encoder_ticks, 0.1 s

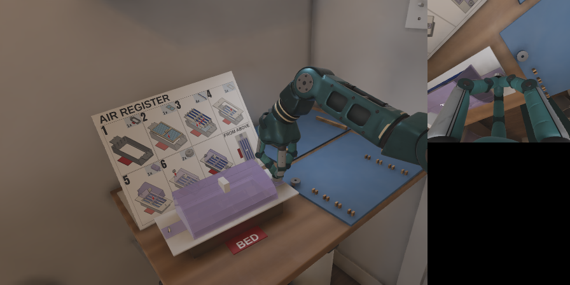R joints -10 -11 115 21 -69 153, 364 96 81, -1 5 -100, -80 -60 -3, 0, tips 0 -7 148, 6 4 148, -4 2 148. Torso joints 803. Base. Camera -157 422 525, 83 -27 -49, -37 -92 -12
1931,1928,3362,2285,1266,3787,0,0,-7,148,6,4,148,-4,2,148,803,0,0,2048

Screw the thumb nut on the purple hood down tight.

1905,1919,3360,2221,1305,3887,28,0,12,134,-23,-13,124,25,-15,123,803,0,0,2048
